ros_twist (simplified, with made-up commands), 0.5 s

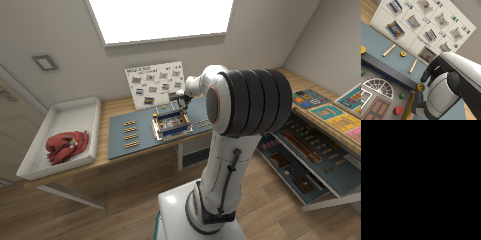R 614 -95 82, -1 -1 -100, 100 -3 -1, 15, tips 24 40 154, 25 92 156, 9 62 105, -14 57 94, -30 56 85. Base. Camera 16 129 669, 64 -23 -74, -34 -94 0

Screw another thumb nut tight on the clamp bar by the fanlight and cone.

twist: {linear: {x: 0.004, y: 0.000, z: 0.000}, angular: {x: 0.01, y: -0.01, z: 0.76}}
gripper: {position: 0.016}
thumb: {thumb_x: 0.000, thumb_y: 0.000, thumb_z: 0.000}
index: {index_x: 0.000, index_y: 0.000, index_z: 0.000}
middle: {middle_x: 0.000, middle_y: 0.000, middle_z: 0.000}
ring: {ring_x: 0.000, ring_y: 0.000, ring_z: 0.000}
little: {little_x: 0.000, little_y: 0.000, little_z: 0.000}
cmd_vel: {linear: {x: 0.000, y: 0.000}, angular: {z: 0.000}}
